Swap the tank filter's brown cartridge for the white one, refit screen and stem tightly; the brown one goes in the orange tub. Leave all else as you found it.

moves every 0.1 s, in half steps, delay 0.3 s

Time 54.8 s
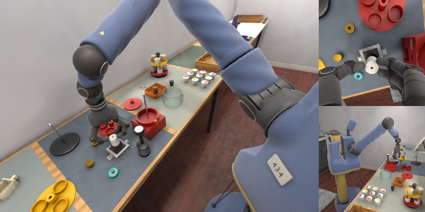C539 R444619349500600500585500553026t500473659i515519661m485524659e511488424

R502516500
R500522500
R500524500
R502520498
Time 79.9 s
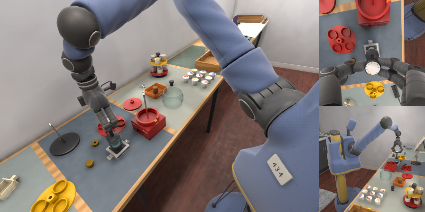C539 R445596349500600500558500419028t500474658i515525660m485525660e517486427

R504496498500594500500
R502498498500594502500
R502498496500592502500
R502496496500580500500e502500502
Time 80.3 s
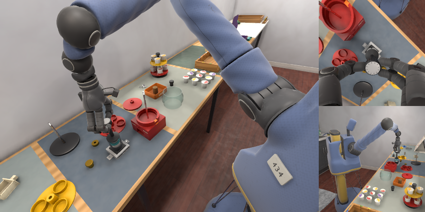C539 R445596349500600501491501400028t500474657i515525660m485525660e515489429

R502496498498562500500e512478491
R502496498500538500500
Re506492496
hold
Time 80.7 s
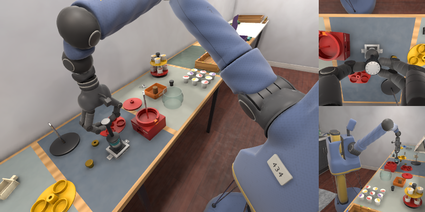C539 R445596349500600501431500428028t500474658i515525660m485525660e515490429

hold
hold
hold
hold
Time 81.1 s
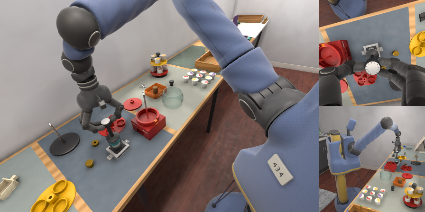C539 R445596349500600501420501440028t500474658i515525660m485525660e516487427

R504494498
hold
hold
hold
Rt500509497i500492497m500492497
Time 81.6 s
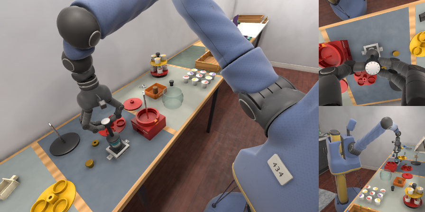C539 R445596349500600500420501440028t500474658i515525660m485525660e516487427

R502496498500498500500t500502500i500498500m500498500
Rt500499500i500501500m500501500
R502496496500496502500t500498499i500502499m500502499
R502496498500490502500t500497499i500503499m500503499
R502496498500484500500t500494500i500506500m500506500
R502496498500470500500t500494500i500506500m500506500
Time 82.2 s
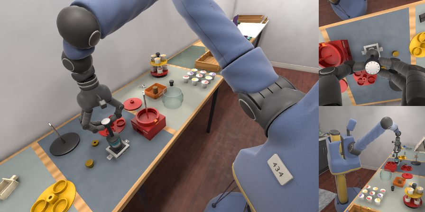C539 R445596349500600500421501439031t500472659i515526660m485526660e516487427

R502496498500452500500i500504500
R502496500500430500500t500499500m500502500
R502498500500412498500
R502498498500404498500
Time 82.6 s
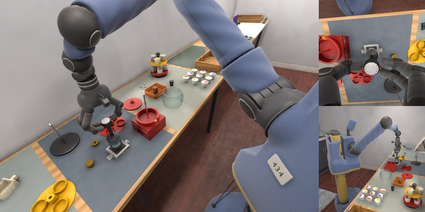C539 R445596348500600500433500425043t500466658i515532660m485532660e517486427

R502496498500404500500e506492494
R502496498500404500500
R500498500500404500500
R500498500500406500500
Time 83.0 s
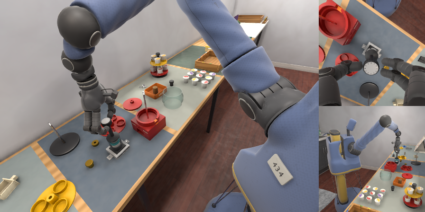C539 R445596348501600500493500400044t500466658i515532660m485533660e519482425

R502496498500406500500e504492494
R502496498500404500500
R502496498500404500500
R502496496500404500500
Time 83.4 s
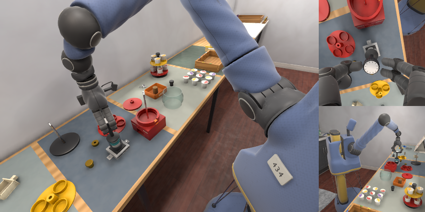C539 R445596349500600500561500421044t500466658i515532660m485533660e520479422

R502498496500404500500
R502496498500404500500e504490490
R502496498500406500500
R502496498500406500500
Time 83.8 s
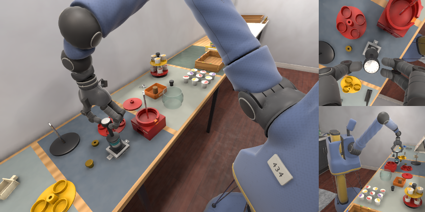C539 R445596348500600500598500482044t500466658i515532660m485533660e522476419

R502498498500404500500
R502498498500404500500
R502496496500404500500e506488488
R504494496500404500500
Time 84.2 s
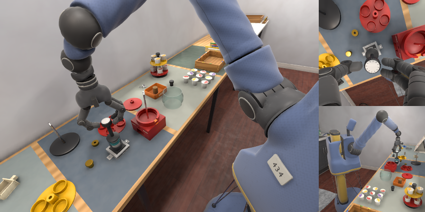C539 R445596348500600500585500552044t500466658i515532660m485533660e524472416

R504496498500404500500
R504498500500408500500e504490490
R502498498500422500500e491512514
R502498498500442500500e483532533
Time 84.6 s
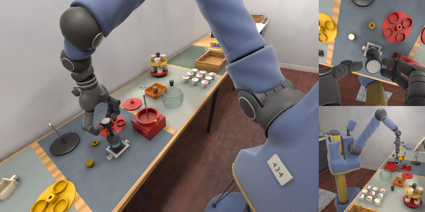C539 R445596348500600500528500596044t500466658i515532660m485533660e526468412

R502498500500468500500
hold
hold
hold
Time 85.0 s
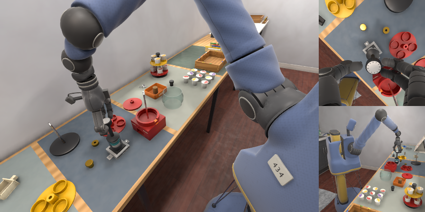C539 R445596348500600500476500597044t500466658i515532660m485533660e526469413

R502498498500500500500t500506500i500496500m500496500
Ri500495500m500495500
hold
Rt500503500i500495500m500495500
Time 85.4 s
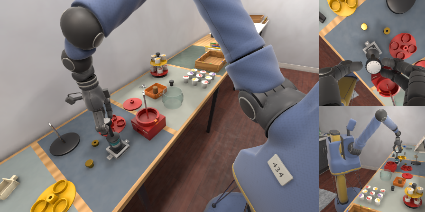C539 R445596348500600500475500597044t500466658i515532660m485533660e526469414

Ri500495500m500495500
Rt500497500i500500501
Rt500501499i500498499m500499499
Rt500508496i500494497m500495497
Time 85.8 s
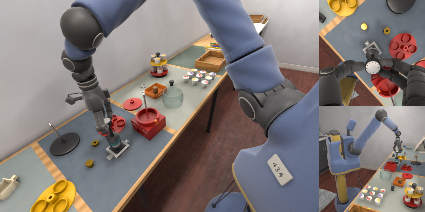C539 R445596348500600500475500597033t500472658i515527660m485527660e526469414

Rt500514494i500489495m500491496
Rt500510496i500492497m500493497
R502496498500504500500t500511496i500490497m500490497e492512512
R502496498500524500500i500490496e479536533
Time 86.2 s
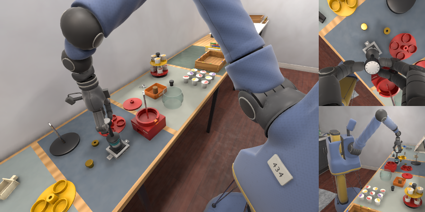C539 R445596348500600500475500597030t500472657i515525660m485526659e526469414

R502496498500546500500t500512495i500489496m500489496e470554549
R502498498500570500500
R502498498500588500500t500514493i500486494m500487494e483530523
R502496496500596502500t500515493m500486494
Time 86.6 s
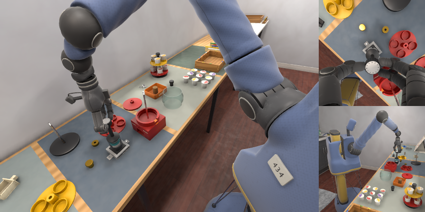C539 R445596348500600500487500599029t500473658i515525660m485526660e524472416

R502498498500596502500
R502498498500596500500e487524517
R502498498500596500500
R502498500500596502500
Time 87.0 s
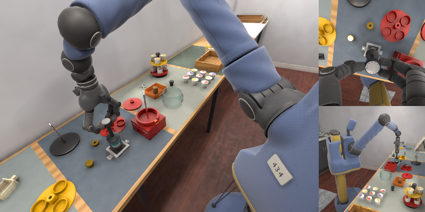C539 R445596348500600500551500586029t500474658i515525660m485526660e520479422

R502498500500596502500
R502498498498598502500e489524520
R502498498500598502500
R502498500500596500500
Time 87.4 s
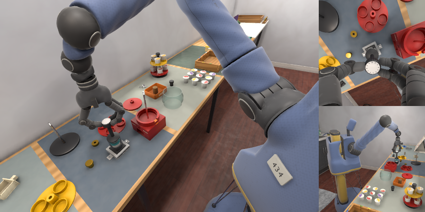C539 R445596348500600501595500530029t500474658i515525660m485526660e518483424

R504498498500596500500e489522514
R504498498500596500500
R504498498500596502500
R502498498500596502500e492520512
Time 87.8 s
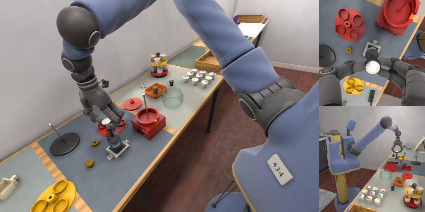C539 R445596348500600500591500458029t500474658i515525660m485526660e517486427

R504498498500596500500
R504498498500596500500e496508502
R502498498500590500500e506488492
R504498498500580500500
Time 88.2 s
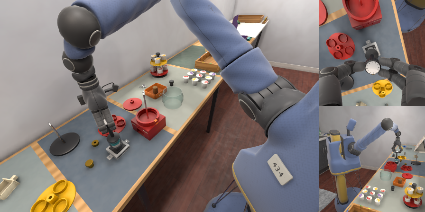C539 R445596349500600500540500408029t500474657i515525660m485526660e515489429

R504498498500568500500
R502498498500558500500
R502498498500546500500
R502498498500538500500
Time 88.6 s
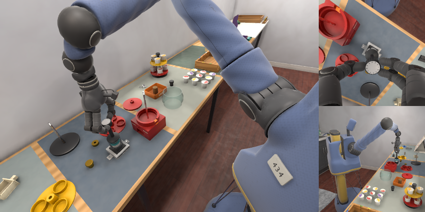C539 R445596348500600500476500403029t500474657i515525660m485526660e516488428

R504498498502532500500
R504498498502528500500
R502498498500526500500
R502498498500524500500e500498500
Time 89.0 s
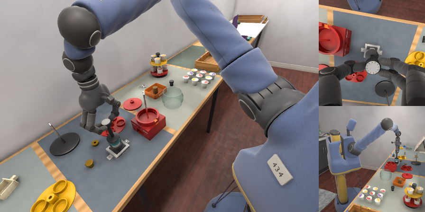C539 R445596349500600500445500416029t500474658i515525660m485526660e516489429

R502498498502518500500i500486493m500485493
R502498498500494500500e496510506
hold
hold
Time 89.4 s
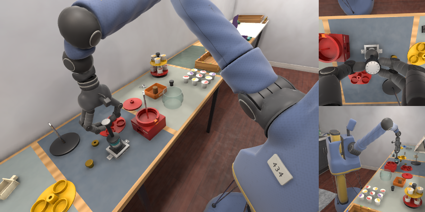C539 R445596348500600500432500427029t500474658i515525660m485526660e516489429

hold
hold
Rt500510496i500491496m500490496
Rt500502499i500498499m500497499
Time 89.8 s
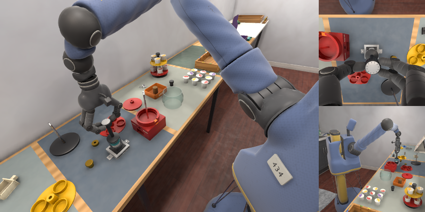C539 R445596349500600499435499424029t500474657i515525660m485525660e516490430

R502496498500498500500t500499500i500501500m500501500
Rt500497500i500502500m500502500
R502498498502498500500t500497500i500504500m500504500
R502496498502498500500t500495501i500506500m500506500
R502484498t500490506i500514509m500513509
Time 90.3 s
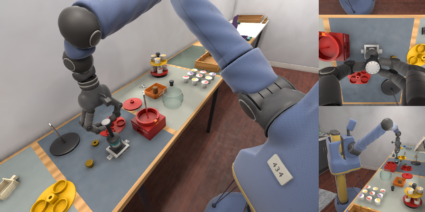C539 R445596348500600499436499424030t500473658i515525660m485526660e516490430

R504466498502500500500t500485516i500515516m500515516
R504448498t500479517i500520515m500520516e527458477
R502432496e537446472
R502418496m500507503
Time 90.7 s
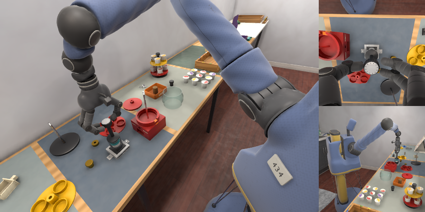C539 R445595348500600500437500423044t500467660i515533663m485533662e516489429

R502414498
R500420500
R500432498
R502448498
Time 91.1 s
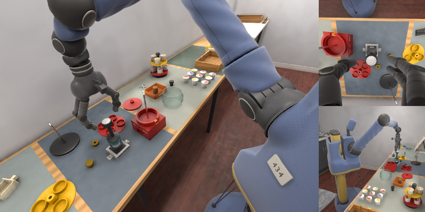C539 R445582348500600500437500423084t500446677i515552678m485553678e523479424

R502464496e515478483
R502480498e511484486
hold
hold
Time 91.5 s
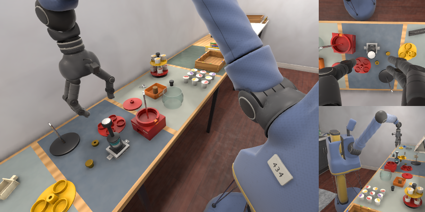C539 R445567348500600500436500423084t500446677i515552678m485553678e528472420

hold
hold
hold
R504498498
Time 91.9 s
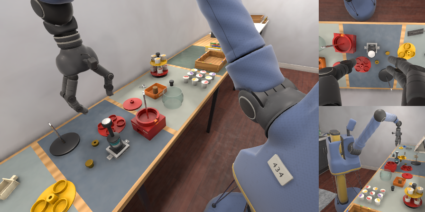C539 R445565348500600500437501423084t500446677i515552678m485553678e530470417

hold
R502498498
hold
hold
hold
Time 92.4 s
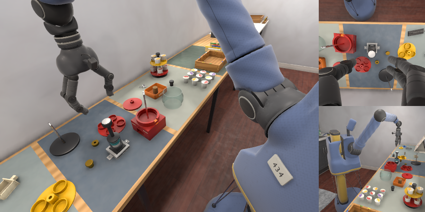C539 R445565348500600501436501423084t500446677i515552678m485553678e530470418

hold
hold
hold
hold
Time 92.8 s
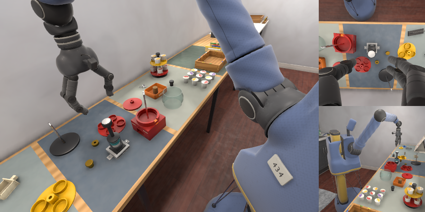C539 R445565348500600501436501423084t500446677i515552678m485553678e530470417

hold
hold
hold
hold
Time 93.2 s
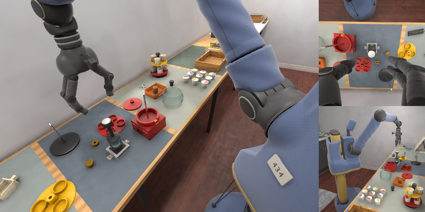C539 R445565348500600501436501423084t500446677i515552678m485553678e530470417

done
